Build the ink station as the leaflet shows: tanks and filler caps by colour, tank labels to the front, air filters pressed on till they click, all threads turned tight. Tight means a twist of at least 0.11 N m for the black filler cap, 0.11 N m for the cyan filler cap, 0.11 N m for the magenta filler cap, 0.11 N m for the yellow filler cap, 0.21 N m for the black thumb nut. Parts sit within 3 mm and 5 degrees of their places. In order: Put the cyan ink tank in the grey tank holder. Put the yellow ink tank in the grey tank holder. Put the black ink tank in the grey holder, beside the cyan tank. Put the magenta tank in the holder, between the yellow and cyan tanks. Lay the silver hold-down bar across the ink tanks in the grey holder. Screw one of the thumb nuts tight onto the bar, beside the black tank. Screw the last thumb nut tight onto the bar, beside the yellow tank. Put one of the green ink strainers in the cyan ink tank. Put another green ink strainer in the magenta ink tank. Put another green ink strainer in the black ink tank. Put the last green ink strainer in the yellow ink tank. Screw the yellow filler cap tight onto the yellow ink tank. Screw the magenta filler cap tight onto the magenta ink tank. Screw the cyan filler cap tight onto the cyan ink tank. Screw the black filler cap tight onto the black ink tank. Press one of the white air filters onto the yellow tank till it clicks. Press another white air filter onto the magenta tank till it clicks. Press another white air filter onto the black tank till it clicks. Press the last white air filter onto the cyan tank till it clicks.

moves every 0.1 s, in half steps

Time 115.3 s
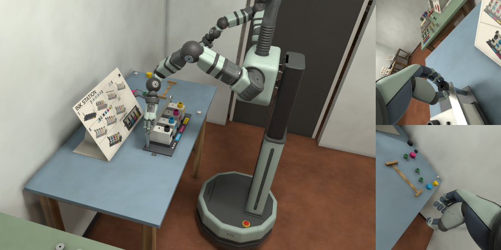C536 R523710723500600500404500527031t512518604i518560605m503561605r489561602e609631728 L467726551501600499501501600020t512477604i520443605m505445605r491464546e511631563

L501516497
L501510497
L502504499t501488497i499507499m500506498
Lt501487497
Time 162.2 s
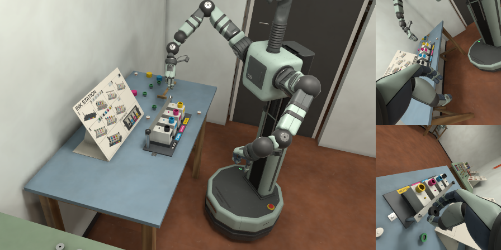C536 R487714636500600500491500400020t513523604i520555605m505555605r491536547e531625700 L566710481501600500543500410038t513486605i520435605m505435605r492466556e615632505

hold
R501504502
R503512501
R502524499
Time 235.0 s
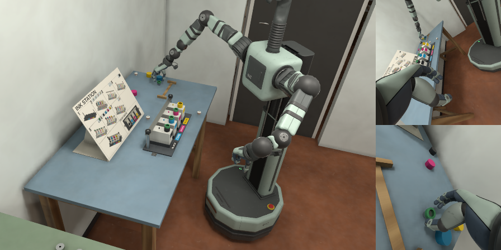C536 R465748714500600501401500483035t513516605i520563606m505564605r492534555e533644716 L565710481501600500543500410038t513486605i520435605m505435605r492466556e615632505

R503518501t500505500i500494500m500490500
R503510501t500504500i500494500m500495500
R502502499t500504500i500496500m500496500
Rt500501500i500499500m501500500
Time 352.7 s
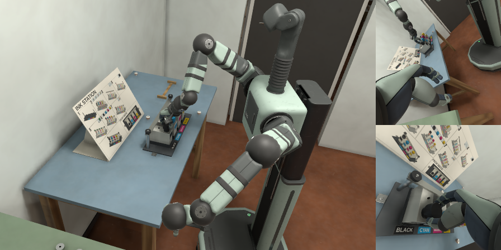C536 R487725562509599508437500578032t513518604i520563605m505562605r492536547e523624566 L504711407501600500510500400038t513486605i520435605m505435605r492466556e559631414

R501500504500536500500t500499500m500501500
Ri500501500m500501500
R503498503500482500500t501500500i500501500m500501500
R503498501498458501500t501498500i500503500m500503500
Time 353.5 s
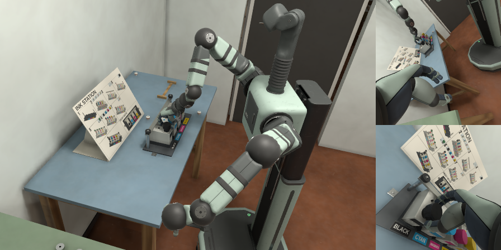C536 R487725562504600508411500545046t513510604i520570605m506569605r492535550e525619577 L504710407501600500510500400038t513486605i520435605m505435605r492466556e559631414

R504500505491410503500r500499504e525486608
R503500503492418501500r500499504e533484584
R503500501493418498500r500500502e532490569
R500498500492414496500e523502562
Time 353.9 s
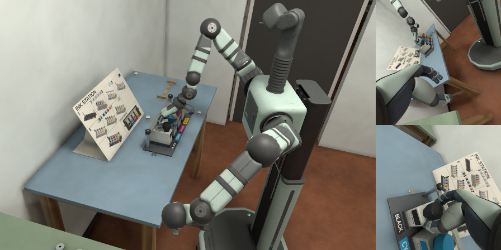C536 R487726563499600504404500472048t513509604i520570605m506570605r492534555e531616596 L504710407501600500510500400038t513486605i520435605m505435605r492466556e559632414

R498496501492410496500e513518564
R499498503493404498500
R499500504496400499500
R499500504498398501500
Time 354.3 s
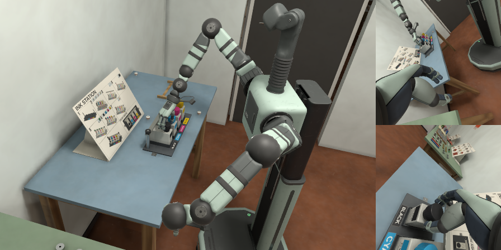C536 R487726563500600500446500416048t513509604i520570605m506570605r492534555e533620607 L504710407501600500510500400038t513486605i520435605m505435605r492466556e559632414

R501498502500398500500t500502500i500498500m500498500
R502498499500400500500t500505500i500494500m500495500
R502498499498406501500t500505500i500491500
R503500501500424500500t500505500i500495500m500495500
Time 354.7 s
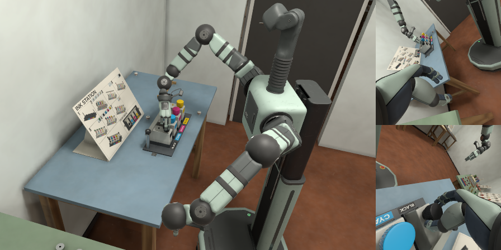C536 R486726563499600500518500402040t513512604i520565605m506566605r492534555e525626601 L504710407501600500510500400038t513486605i520435605m505435605r492466556e559632414

R503500501500446500500t500504500i500495500m500495500
R503498501500474500500t500504500m500495500
R503498503t500504500i500499500
R503498503500500500500t500506499i499497499m500498499
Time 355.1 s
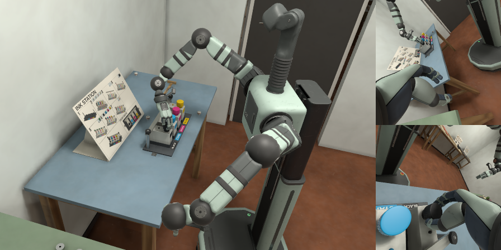C536 R486726563499600500542501409034t513515605i520562605m506562606r492534555e522628596 L504710407501600500510500400038t513486605i520435605m505435605r492466556e559631414

Rt501516496i499492498m499493497r500500498
R503500501500506500500t502525493i499487497m499489496
R503500501500526500500t502526492i499487497m500488496r500500497
R503498503500552500500t502526492i498485497m500487496
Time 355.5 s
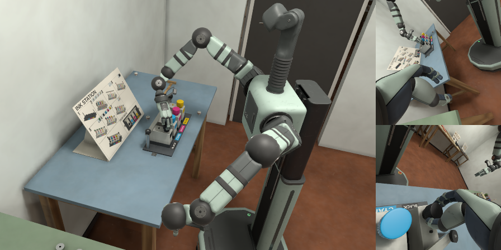C536 R486726563499600500534501406031t512518604i520561605m505561605r492534553e523627598 L504710407501600500510500400038t513486605i520435605m505435605r492466556e559632414

R503498503500580500500t502524493i498486497r500500498
R503500503500602500500t503523493i498487497r500500498
R503500503500612500500t503521494i499489497m500490497r500500498
R501500504500612500500t503517496i499491498m500492498r500500498
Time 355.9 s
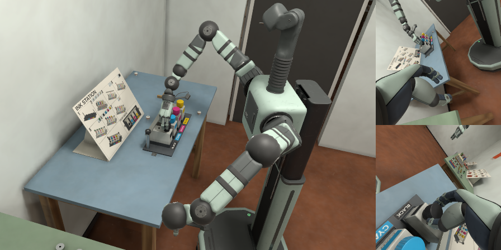C536 R487726563500600500463500407031t512517604i520560605m505561605r492534551e531622606 L504710407501600500510500400038t513486605i520435605m505435605r492466556e559632414

R501500502500612500500t503514497i499493498m500493498r500500498
R503500501500610500500t502511498i498494499m500494499r500501498e501476463
R503500501501594502500t502510498m500495499r500501498e490478444
R503500501501582502500
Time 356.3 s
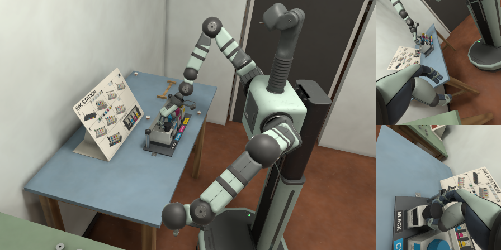C536 R487726563499600500408499461032t513517604i520561605m505561605r492535548e532616600 L504710407501600500510500400038t513486605i520435605m505435605r492466556e559632414

R503500501500578500500t502513498i499492499m500493498r500501499
R502500499500578500500t501515497i499491498m500492498r500501499
R502500499500580500500t501517496i499490498e486506397
R501500502500584500500t501516497i499491498e484518416
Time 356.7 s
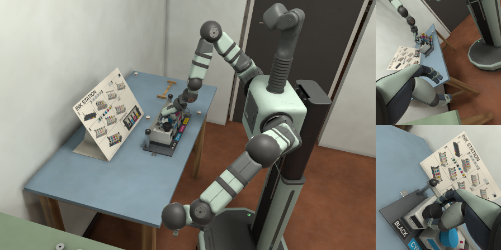C536 R487725562499600500402499519031t512517604i520561605m505561605r492536547e530614576 L504711407501600500510500400038t513486605i520435605m505435605r492466556e559632414

R501500504499598498500t502515497
R501500502500610500500i499492498
R502500499500614500500t503514497i499493499m500494498
R502500499500614500500
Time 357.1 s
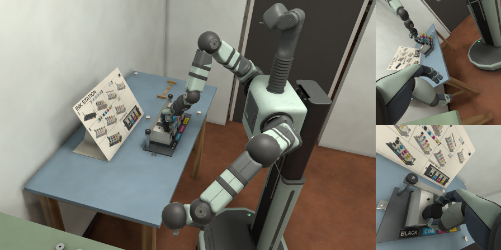C536 R487725562499600499445500584031t512517604i520560605m506561605r492536547e527619560 L504710407501600500510500400038t513486605i520435605m505435605r492466556e559631414

R501500502500612500500t503513497
R501500504500612500500
R501500504500612500500t502512498
R503500501499612498500
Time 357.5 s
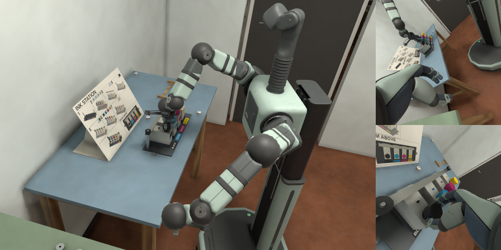C536 R487725562498600500527500596032t513516604i520560606m506561605r492536547e521630556 L504710407501600500510500400038t513486605i520435605m505435605r492466556e559631414

R503502501499612498500t502513497e473560501
R503502503498612501500e476546509
R501500504498610501500
R501500504500602500500t501508499i499496499m500496499e479528552
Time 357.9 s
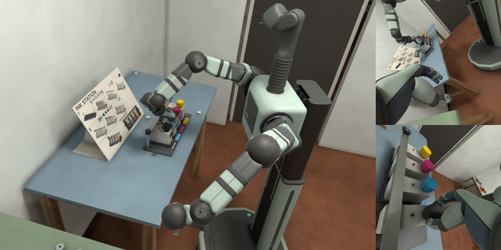C536 R487726562499600500591501542032t513516604i520560606m506561605r492536547e515640561 L504710407501600500510500400038t513486605i520435605m505435605r492466556e559631414

R501500504500580500500t500501500i500499500m500499500
R502500506498554501500t500499500i500501500m500501500
R503500503498526501500
R503498501500496500500t501499500i500501500m500501500
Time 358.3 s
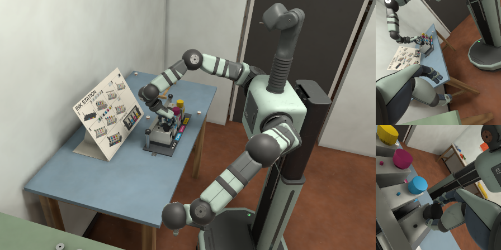C536 R487726563499600500600501500034t512515604i521562606m506562605r492536547e513643571 L504710407501600500510500400038t513486605i520435605m505435605r492466556e559631414

R503498501500468500500t501499500i500501500
R504498501498442501500t500496500i500504500m500504500
R504500501498414501500t500493500i499509499m500508499r500499503
R503500503500396500500t500494500r500498505
